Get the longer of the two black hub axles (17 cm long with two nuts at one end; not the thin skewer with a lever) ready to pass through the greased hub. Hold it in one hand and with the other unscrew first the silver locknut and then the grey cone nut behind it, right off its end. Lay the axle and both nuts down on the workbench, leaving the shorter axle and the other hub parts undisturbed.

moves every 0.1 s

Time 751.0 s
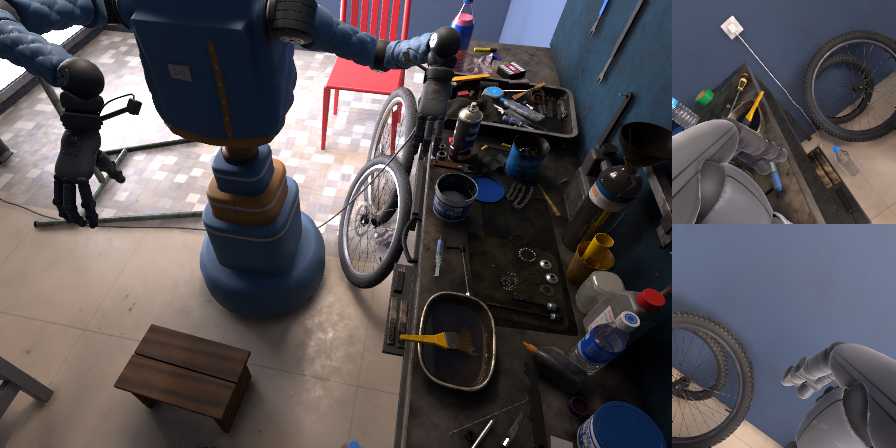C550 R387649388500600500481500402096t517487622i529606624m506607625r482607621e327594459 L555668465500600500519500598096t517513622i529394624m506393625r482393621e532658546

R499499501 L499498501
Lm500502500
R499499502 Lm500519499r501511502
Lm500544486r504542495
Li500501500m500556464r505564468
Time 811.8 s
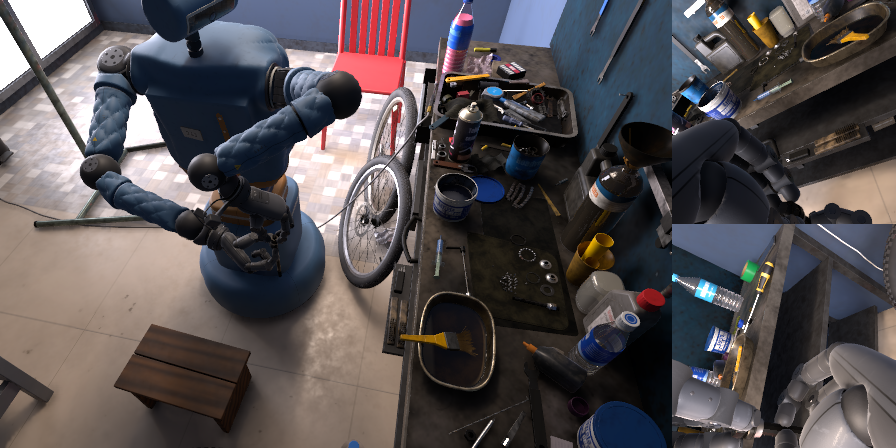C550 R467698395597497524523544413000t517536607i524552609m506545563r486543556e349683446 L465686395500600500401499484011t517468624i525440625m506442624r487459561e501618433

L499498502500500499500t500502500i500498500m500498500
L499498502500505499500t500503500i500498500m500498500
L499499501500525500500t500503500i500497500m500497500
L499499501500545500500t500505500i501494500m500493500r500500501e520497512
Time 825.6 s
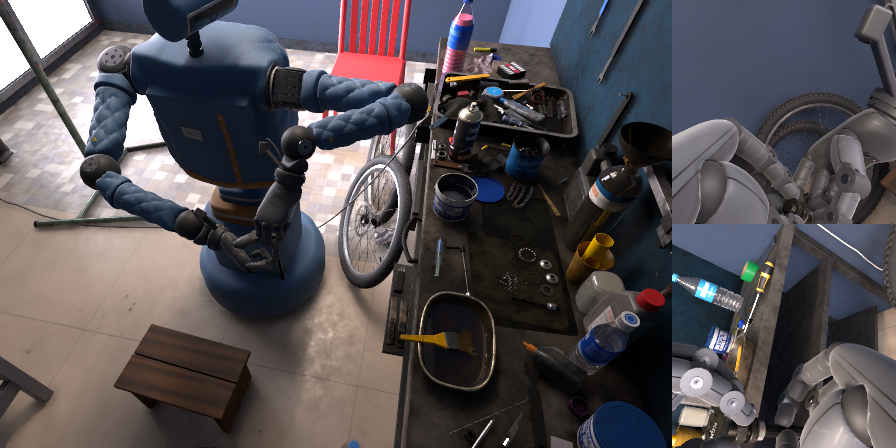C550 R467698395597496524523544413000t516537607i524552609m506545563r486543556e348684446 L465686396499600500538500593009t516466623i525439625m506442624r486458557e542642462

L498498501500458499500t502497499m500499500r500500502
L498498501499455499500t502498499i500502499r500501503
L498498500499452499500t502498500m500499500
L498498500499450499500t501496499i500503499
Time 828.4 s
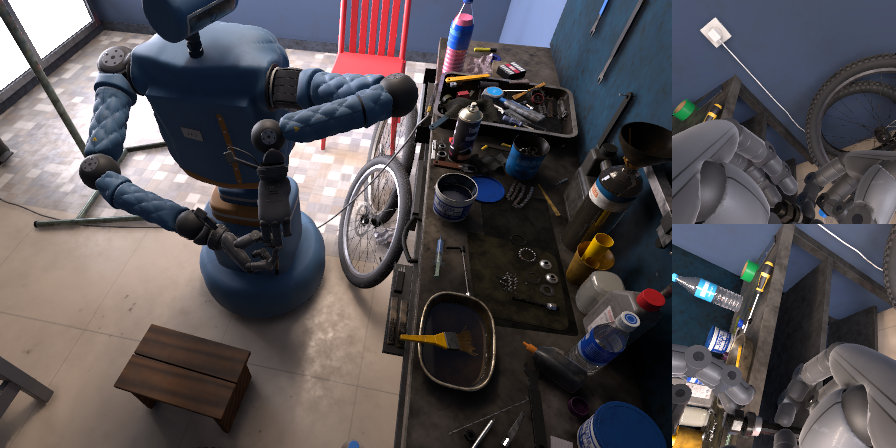C550 R467698396597497524523544413000t518536608i524552609m506545563r486543556e349683445 L465685396500600499493501600024t517473623i525433625m506433625r487460566e533631453

L500499502500544499500
L500499502500541499500e517520518
L500499501500539500500
L500498501500538500500
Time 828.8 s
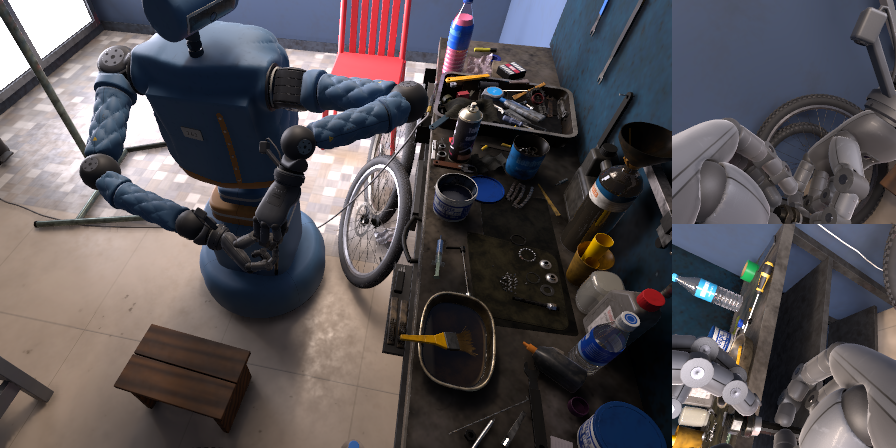C550 R467698396597497524523544413000t518536608i524552609m506545563r486543556e349683446 L465685396500600500546500589024t517473623i525433625m506433625r487460567e542640462

L500499501500538500500
L500499501500537500500
L500498501499537500500e496507488
L500498502499539499500
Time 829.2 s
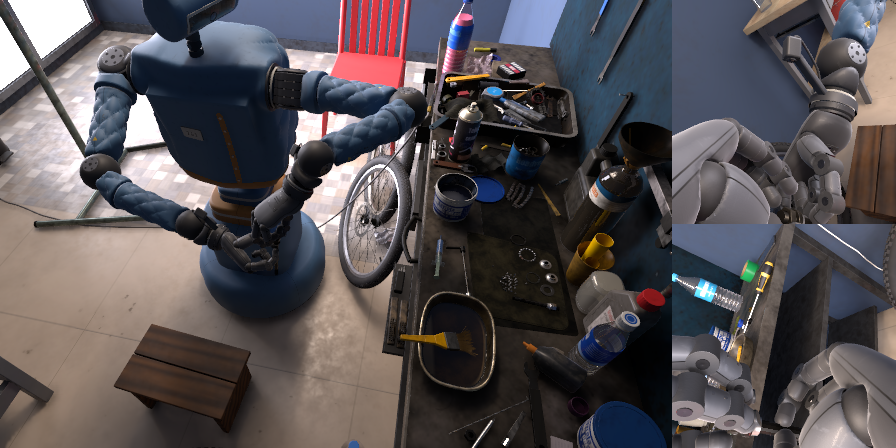C550 R467698395597497524523544413000t518536608i524552609m506545563r486543556e349683446 L466685396500600500590501543024t517473623i525433625m506433625r487460567e541644460

L500499502500542499500
L500498501500544500500
L500499500500548500500
L500499501499552499500
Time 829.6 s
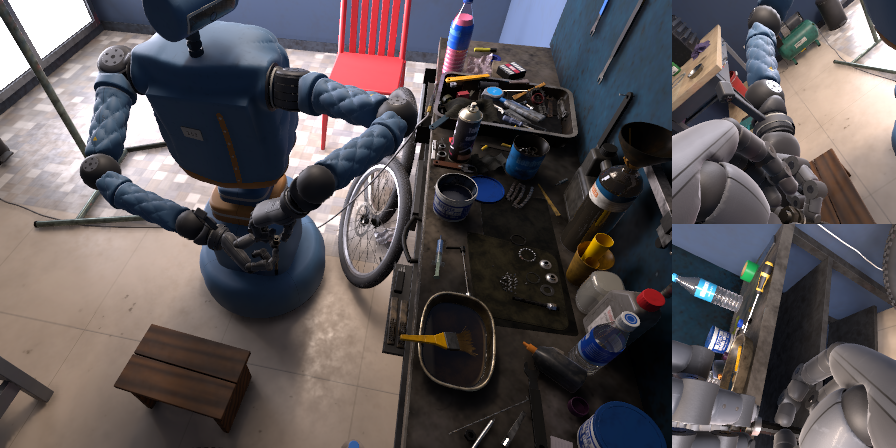C550 R467698395597497524523544413000t518536608i524552609m506545563r486543556e349683446 L466685396500600500597500475024t517473623i525433625m506433625r487460567e534643449

L499498501499554499500e463494461
L499498501500555499500
L499499500500555499500e459495468
L499499500500554499500
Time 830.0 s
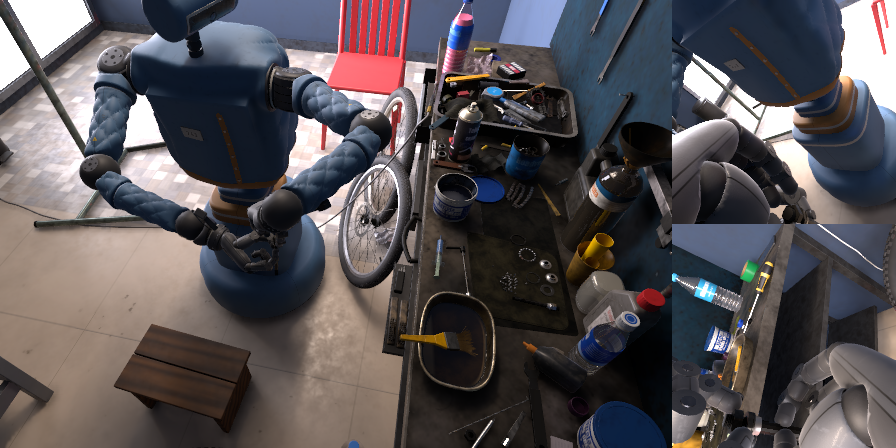C550 R467698395597497524523544413000t518536608i524552609m506545563r486543556e349683446 L466685395499600500546500411024t517473623i525433625m506433625r487460567e519641435

L499498501499551499500e465494479
L499499501499549499500e468481486
L499498501499550499500e467466493
L499498501499551499500e470466497
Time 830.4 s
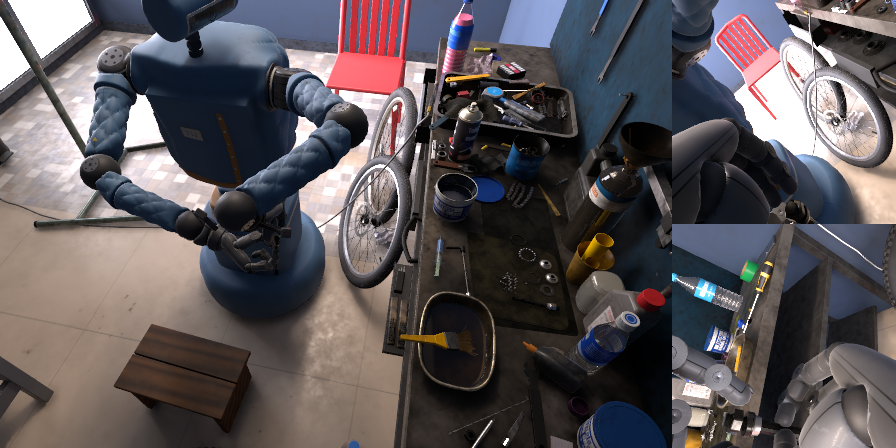C550 R467698395597497524523544413000t518536608i524552609m506545563r486543556e349683446 L465685395499600500471499404024t517473623i525433625m506433625r487460567e505633429

L499497501499537499500e480478499
L500499501500516499500
hold
hold
